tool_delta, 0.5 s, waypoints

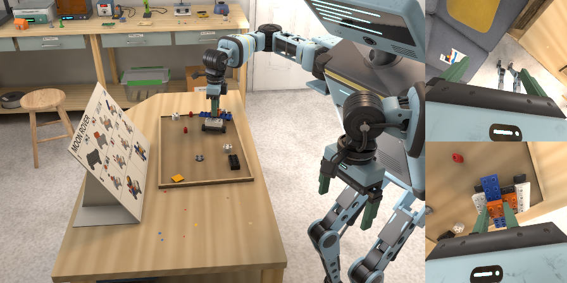R -1 723 1360, -1 100 -1, 21 1 98, 31. L 259 547 612, 0 100 0, -47 0 88, 110. Camera 1628, -1 54 84, 100 2 0

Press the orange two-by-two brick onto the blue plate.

R500501501500499500490 L501501500500500500500
